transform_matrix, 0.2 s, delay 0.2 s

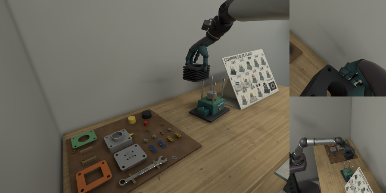R 642 -242 262, 0 0 -100, 99 13 0, 77, tips 19 3 125, 20 95 125, 3 95 126, -13 94 121, -28 90 109. Base. Camera 177 278 417, 82 -41 -40, -48 -87 -9
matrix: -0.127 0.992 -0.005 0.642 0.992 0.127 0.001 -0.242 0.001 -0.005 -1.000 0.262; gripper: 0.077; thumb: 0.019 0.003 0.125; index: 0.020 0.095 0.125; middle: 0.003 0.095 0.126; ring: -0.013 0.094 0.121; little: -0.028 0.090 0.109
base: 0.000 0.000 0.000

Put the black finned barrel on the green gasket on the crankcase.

matrix: -0.147 0.989 -0.001 0.614 0.989 0.147 -0.002 -0.334 -0.002 -0.001 -1.000 0.263; gripper: 0.062; thumb: 0.020 0.062 0.109; index: 0.020 0.061 0.123; middle: 0.004 0.075 0.123; ring: -0.012 0.085 0.122
